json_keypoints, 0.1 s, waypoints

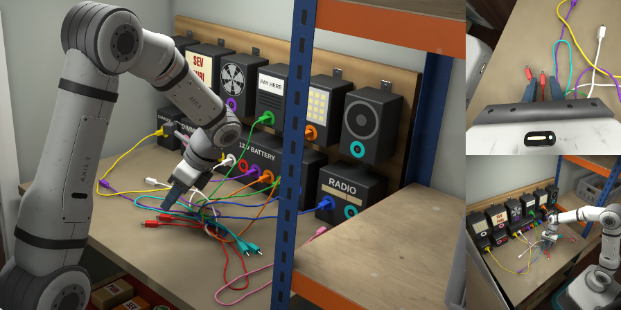R 444 164 50, -24 44 -87, 88 47 0, 25. Camera -288 -744 667, 65 64 -40, 71 -70 4
{"arm": {"points": [472.7, 111.3, 154.1, 424.2, 153.2, 50.1, 464.2, 174.5, 49.9]}}

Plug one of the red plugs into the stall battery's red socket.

{"arm": {"points": [469.6, 114.9, 137.2, 420.7, 156.5, 33.2, 461.1, 178.2, 33.0]}}
